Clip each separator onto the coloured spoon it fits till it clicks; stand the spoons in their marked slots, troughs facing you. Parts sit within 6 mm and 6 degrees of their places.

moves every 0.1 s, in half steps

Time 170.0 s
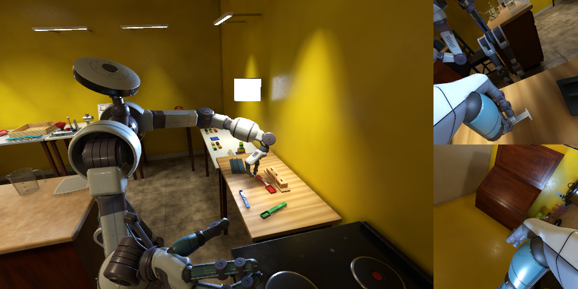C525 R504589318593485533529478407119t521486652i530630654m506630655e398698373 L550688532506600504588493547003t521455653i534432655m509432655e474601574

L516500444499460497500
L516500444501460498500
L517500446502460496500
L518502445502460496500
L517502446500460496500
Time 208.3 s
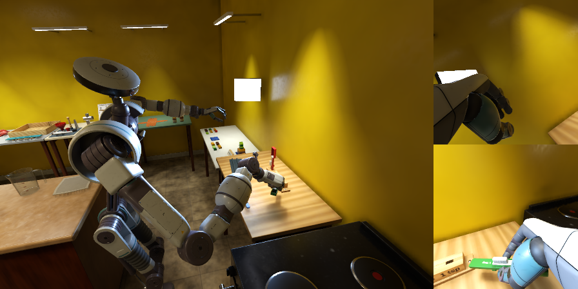C525 R574679484523587545589500454008t521539653i523578655m509556579e471671384 L505633665571571503429571497018t521461654i533423655m509423654e343586635

R517482536486462507500m500500501
R517484536485462504500t501508498i501492498
R517484536486462502500t501507498i501492498
R517486536486462502500i501493498
R517484536484462502500t501506499i501494499e543454512
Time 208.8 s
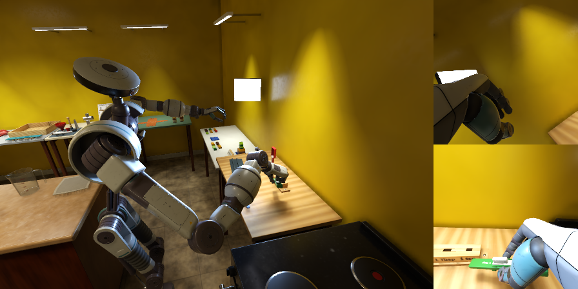C525 R578675492506593537599499486007t522539653i523578655m509556580e481662387 L505633665571571503429571497018t521461654i533423655m509423654e343586635

R517486536484462502500t501505499
R516486538485462500500t501506499m500499501
R516488538486462498500t501505499i501495498
R514488537485464495500t501504499m500499502
R514488537485464495500t501503499i500497499m500500503
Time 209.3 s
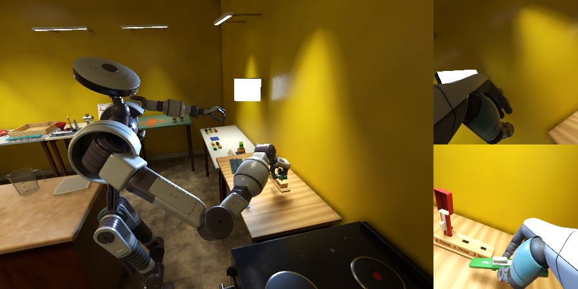C525 R581672501497597523598498519007t522538653i524578655m509555581e490651392 L505633665571571503429571497018t521461654i533423655m509423654e343586635

R514490537485464495500t500504499i500496499m500500504
R514490537487464494500t501508498i501492498m500500502
R513490539487462494500t501510498i502490498m500500499
R512490536486462492500m500500497
R512488538487464490500m500500496
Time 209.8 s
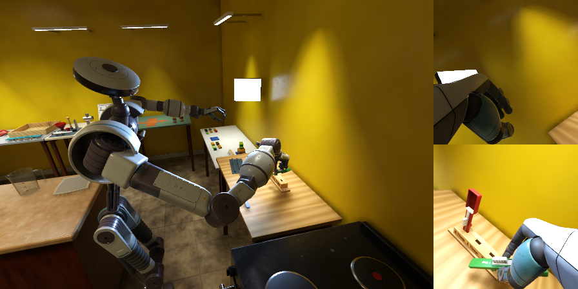C525 R585670510497600509586498550007t522539653i524578655m509555582e497642401 L505633665571571503429571497018t521461654i533423655m509423654e343586635

R511492535487464490500t501508498i501492498m500501497
R512494536489464491500t500506498i500494498
R512492538490462489500t501504499i500495499m500500501
R510494537490464487500t501503499i500496499m500499503e516470529
R511492535490464487500i500497499m500499504
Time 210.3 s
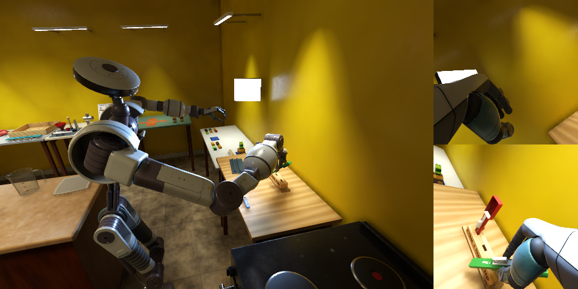C525 R588668519506600499566497575008t522538653i523578655m509555582e501635409 L505633665571571503429571497018t521461654i533423655m509423654e343586635

R511494534490464487500t500503500m500500504
R511496535493462486500i501498499m500500504
R511496535493462486500t500505499i501495499
R511494535494464484500m500500501
R510498533496464485500m500500499
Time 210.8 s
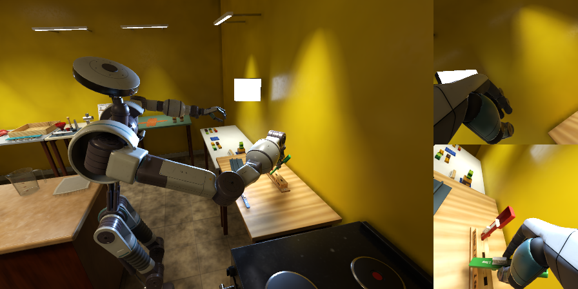C525 R591667528519598496538496593007t522539653i524578655m509555586e504630417 L505633665571571503429571497018t521461654i533423655m509423654e343586635

R509498535497464483500t500504499i500496499
R510496533498464484500t500503499i500497499m499500500
R510498533498462484500m500500501
R510504531498462484500t500502499m500500502
R512504532500464485500t500505499i500496499
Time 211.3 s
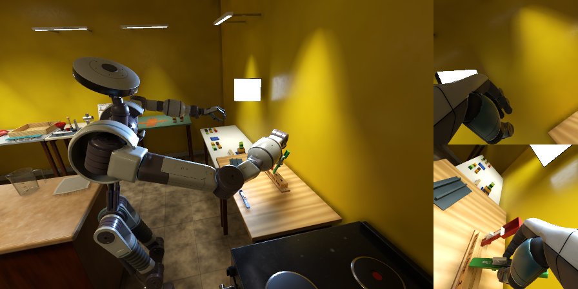C525 R594667537533594503505495600008t522538653i523578655m509554586e504627425 L505633665571571503429571497018t521461654i533423655m509423654e343586635

R510504531500466485500t501508498i501493498m500500499
R509506524502470486500t501510498i502491498m500500496
R504510519502478490500
R504510511501488494500i501491498m500500496
R502504505t500507498i500493498m500500496
